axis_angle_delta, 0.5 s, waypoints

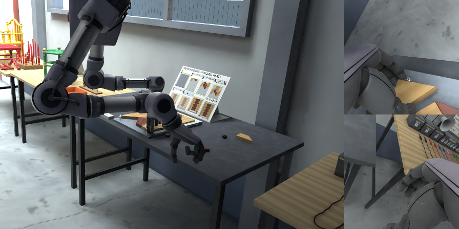R 293 -330 145, 0 0 -100, 100 0 0, 56, tips 15 11 124, 24 82 125, 5 82 125, -11 40 66, -27 38 59. L 274 249 37, 4 17 -98, 23 96 18, 38, tips 16 -19 124, 23 -72 125, 5 -72 126, -12 -43 55, -28 -40 51. Base. Camera -5 -1268 613, 24 92 -30, 97 -22 7

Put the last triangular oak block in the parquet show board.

right position: 0.0 0.0 0.0; gripper: 5.6; thumb: 0.0 0.0 0.0; index: 0.0 0.0 0.0; middle: 0.0 -0.1 0.0; ring: 0.0 0.0 0.0; little: 0.0 0.0 0.0
left position: 0.0 0.0 0.0; rotation: 0.12 -0.96 0.25 0.1; gripper: 4.3; thumb: 0.0 0.3 0.0; index: 0.0 -0.4 0.0; middle: 0.0 -0.4 0.0; ring: 0.0 0.0 0.0; little: 0.0 0.0 0.0
